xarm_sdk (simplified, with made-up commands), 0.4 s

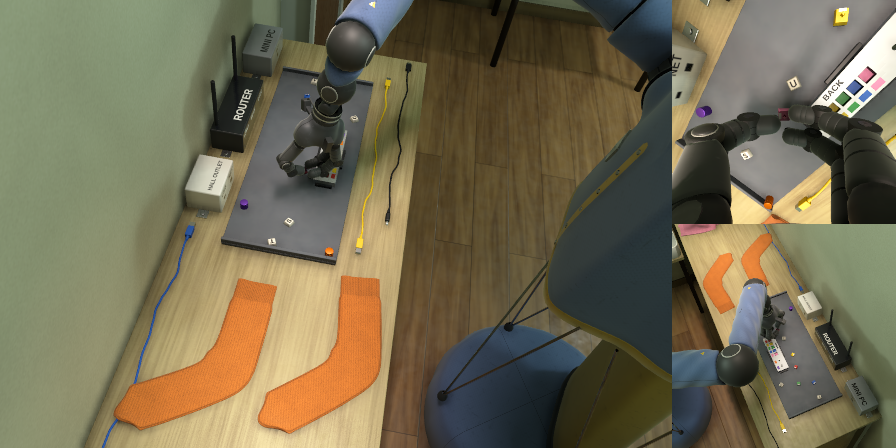R 728 53 53, 18 7 -98, -63 -76 -17, 5, tips 0 -16 159, 15 14 161, -15 9 159. Camera 315 925 1098, 22 -58 -79, -89 -44 8
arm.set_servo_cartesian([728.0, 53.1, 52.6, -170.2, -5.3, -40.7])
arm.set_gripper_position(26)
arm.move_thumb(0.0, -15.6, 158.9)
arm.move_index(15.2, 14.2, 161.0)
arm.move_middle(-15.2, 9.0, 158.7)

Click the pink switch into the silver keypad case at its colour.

arm.set_servo_cartesian([713.0, -41.0, 48.8, -175.4, 0.2, -75.2])
arm.set_gripper_position(0)
arm.move_thumb(0.0, -12.6, 157.1)
arm.move_index(15.2, 10.0, 158.9)
arm.move_middle(-15.2, 9.2, 159.3)
